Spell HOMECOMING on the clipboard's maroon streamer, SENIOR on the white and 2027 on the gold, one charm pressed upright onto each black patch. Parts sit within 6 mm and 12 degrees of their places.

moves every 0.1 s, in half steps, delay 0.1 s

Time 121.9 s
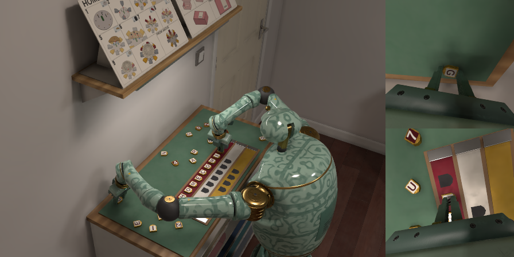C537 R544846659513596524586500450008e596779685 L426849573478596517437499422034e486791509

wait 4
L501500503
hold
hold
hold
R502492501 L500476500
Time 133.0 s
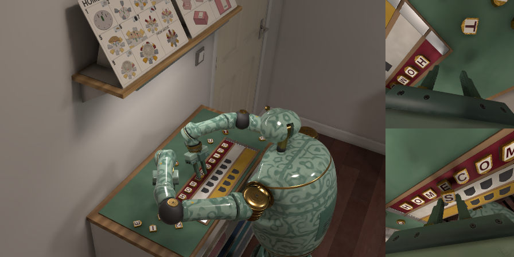C537 R520840599529592475566500575029e562797651 L474841570499600507401500488051e490785494

R512508448497470501500 L415498390491480500500
R505510480 L417500391494480499500
L430508406494482499500
R501502503 L443514424494486499500
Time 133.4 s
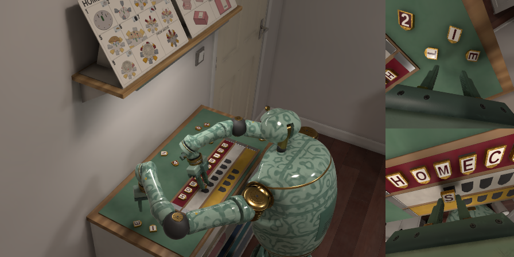C537 R522842590533592480551500586029e560798645 L457841547500600503403500474051e494787483

L466516455e503500493
L486512482
hold
hold
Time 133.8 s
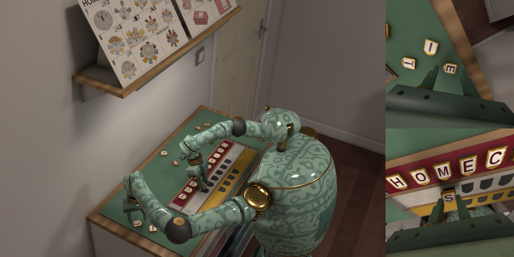C537 R522842590533592480551501586029e560798646 L451844540500600500405500470051e495788482

L503500499
hold
R503500499
R510504498
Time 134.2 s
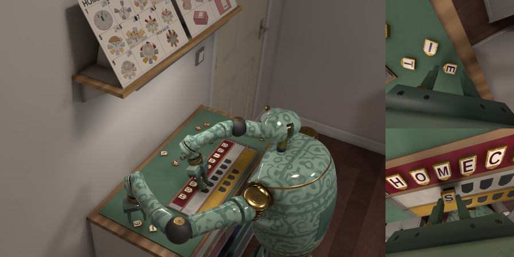C537 R522842590533592480551500586029e560798646 L451844539500600500405500470051e495788482

R516510494
R513518495
R505522498
R500520500
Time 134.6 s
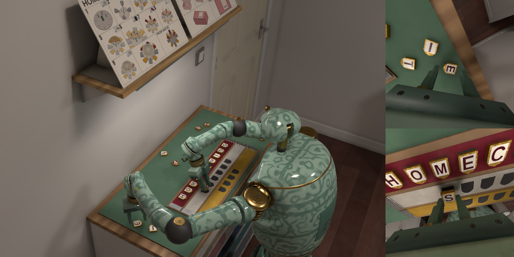C537 R524845589533592480551500586029e561801647 L451844539500600500405500470051e495788482

R500514500500500500510
R501506498502500501507
hold
hold
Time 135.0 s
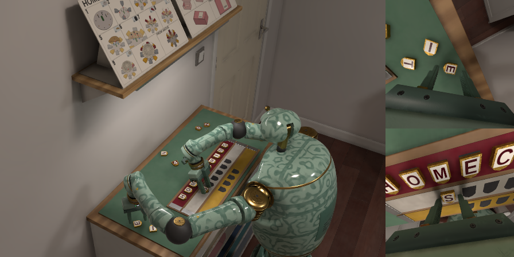C537 R524847589533592480551500586036e561802646 L451844539500600500405500470051e495788482

R502496501
R502488501
R502478501
R500482500
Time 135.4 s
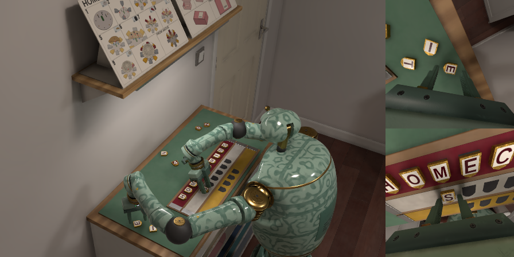C537 R524846589533592480551500586036e561801647 L451844540500600500405500470051e495788482

hold
hold
hold
R503498499500500500473
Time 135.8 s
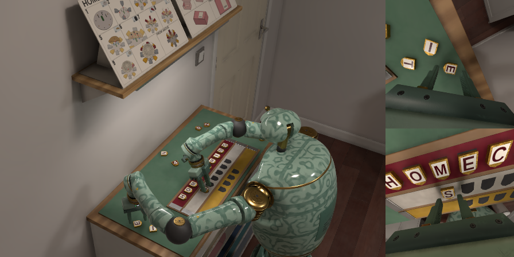C537 R524844589533592480551500586036e561800647 L451844539500600500405500470051e495788482

L500498500
hold
hold
R500504500
